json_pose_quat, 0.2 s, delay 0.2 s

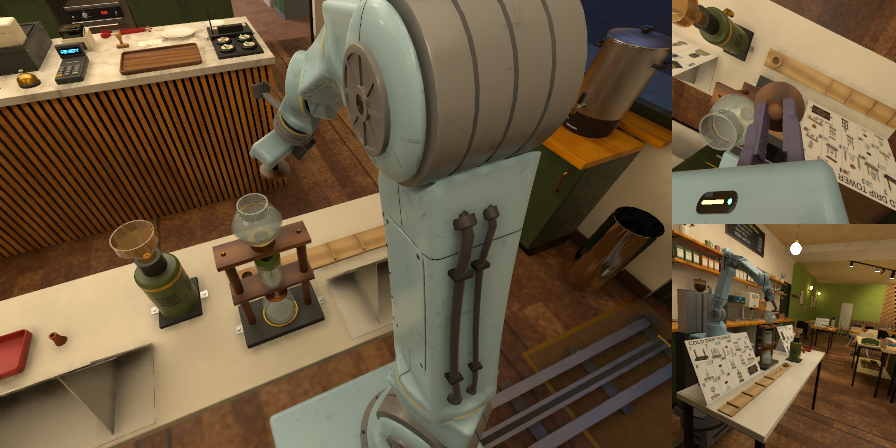R 531 64 444, 42 31 -85, 59 -81 -1, 16. Base. Camera 13 155 821, 62 -26 -74, -38 -92 0
{"arm": {"position": [0.531, 0.064, 0.444], "rotation": [0.088, -0.916, -0.297, -0.255], "gripper": 0.016}, "base": [0.000, 0.000, 0.000]}

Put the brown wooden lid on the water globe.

{"arm": {"position": [0.473, 0.116, 0.494], "rotation": [0.093, -0.911, -0.316, -0.249], "gripper": 0.000}}
